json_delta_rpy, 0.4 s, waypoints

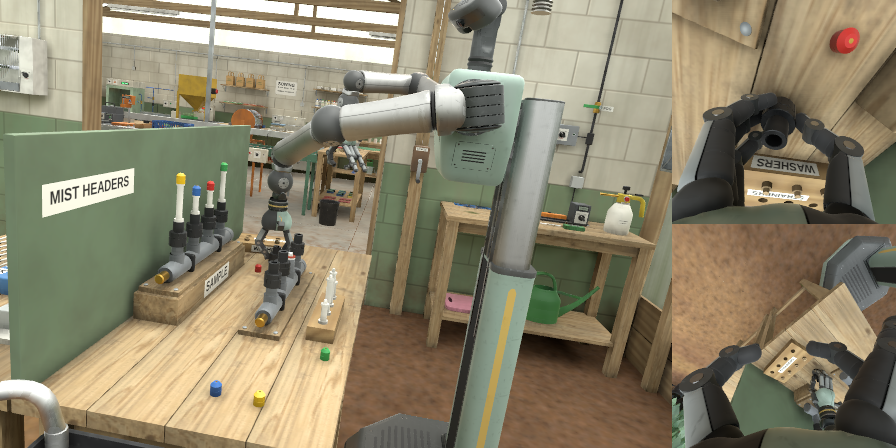R 436 -401 283, 0 0 -100, -78 62 0, 47, tips 0 -33 129, 23 103 129, 0 31 130, -23 103 129. L 568 -37 28, 0 0 -100, 95 31 0, 31, tips 0 20 143, 23 -17 144, 0 -29 147, -23 -13 143. Base. Camera 238 1387 483, 10 -97 -22, -98 -13 12

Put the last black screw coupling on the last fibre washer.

{"right": {"position": {"x": 0.1, "y": 0.1, "z": 0.0}, "thumb": {"thumb_x": 0.0, "thumb_y": 0.1, "thumb_z": 0.1}, "index": {"index_x": 0.0, "index_y": 0.1, "index_z": -0.1}, "middle": {"middle_x": 0.0, "middle_y": 0.1, "middle_z": -0.1}, "ring": {"ring_x": 0.0, "ring_y": 0.1, "ring_z": -0.1}}, "left": {"position": {"x": 4.5, "y": 36.9, "z": 55.6}, "rotation": {"roll": 0.0, "pitch": 0.9, "yaw": 29.5}, "grip": 0.13, "thumb": {"thumb_x": 0.0, "thumb_y": -23.1, "thumb_z": -9.5}, "index": {"index_x": 0.0, "index_y": 12.9, "index_z": -4.0}, "middle": {"middle_x": 0.0, "middle_y": 30.0, "middle_z": -10.0}, "ring": {"ring_x": 0.0, "ring_y": 5.2, "ring_z": -0.8}}, "base": {"forward": 0.0, "left": -0.1, "turn_left": 0.0}}
